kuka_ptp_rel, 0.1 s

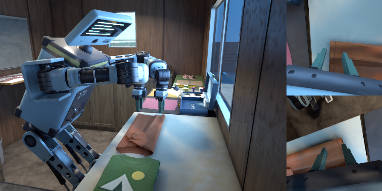R joints 126 -4 -100 93 -84 83 -74, 399 93 858, -1 -5 -100, 18 98 -5, 40. L joints 128 26 -106 93 -82 75 54, 533 103 853, 0 -4 -100, -19 -98 4, 43. Torso joints 360. Base. Camera 605 -1037 1256, -15 95 -27, 99 16 -1

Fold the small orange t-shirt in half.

R: PTP_REL {A1 -0.36, A2 -0.76, A3 -0.18, A4 -0.93, A5 -0.27, A6 -0.04, A7 -2.09}
L: PTP_REL {A1 -0.35, A2 0.05, A3 0.00, A4 -0.29, A5 0.07, A6 -0.34, A7 1.63}
